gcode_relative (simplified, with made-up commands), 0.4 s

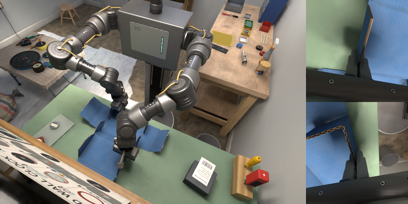R 387 -44 49, -2 14 -99, -100 1 2, 2. L 642 113 78, 6 -7 -100, -1 -100 6, 2. Base. Camera 879 313 922, -58 -20 -79, -39 92 5

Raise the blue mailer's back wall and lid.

T1 G91 G1 X0.0 Y0.0 Z0.0 A0.0 B0.0 C0.0 S0.2
T2 G91 G1 X18.0 Y0.0 Z-1.7 A0.4 B-2.6 C-0.1 S35.2
